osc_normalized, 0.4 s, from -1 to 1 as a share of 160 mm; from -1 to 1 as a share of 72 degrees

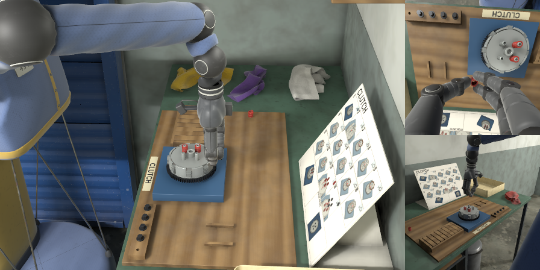R 740 -175 953, 2 -1 -100, -19 98 -1, 3, tips 0 -14 175, 15 10 177, -15 12 178. Base. Camera 1049 -1318 1805, -23 80 -56, 96 26 -3

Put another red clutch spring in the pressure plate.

[-0.313, 0.275, -0.014, 0.000, 0.000, 0.000, 1.00, 0.000, 0.000, 0.000, 0.000, 0.000, 0.000, 0.000, 0.000, 0.000, 0.000, 0.000, 0.000]
